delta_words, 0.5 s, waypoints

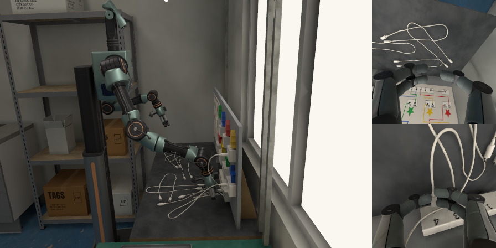R 111 691 1171, 22 95 24, -2 -24 97, 4, tips 0 -12 131, 12 8 130, -12 10 132. L -148 520 1829, 37 93 5, -12 0 99, 21, tips 0 20 129, 12 -19 131, -12 -19 131. Base. Camera 740, -1 27 96, 100 3 0

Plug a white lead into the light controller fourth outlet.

R right 10 up 18 away 8 close 4t500516489i500489494m500484491 L open 1t500500500i500499500m500499500 B500500500
